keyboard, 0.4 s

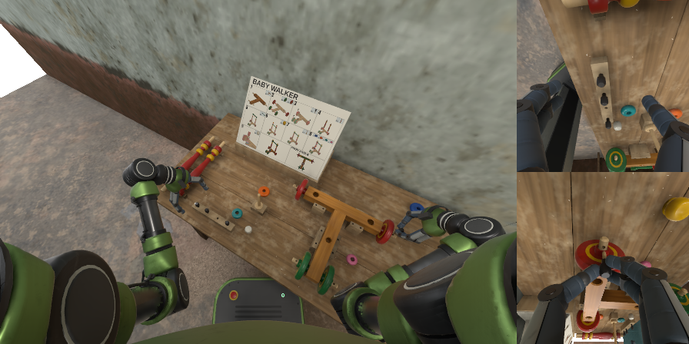R 493 715 223, -27 96 8, -28 0 -96, 6, tips 0 -11 145, 12 12 146, -12 11 146. L -254 745 355, 24 96 -15, 68 -6 73, 106, tips 0 62 145, 12 -61 147, -12 -61 146. Base. Head 0 57. Camera 841, 0 84 54, 100 0 0

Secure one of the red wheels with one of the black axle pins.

R> d1 f11 x6 thumb 0 0 1 index 0 -1 -1 L> d1 f7 x39 thumb 0 -17 0 index 0 17 0 middle 0 17 0
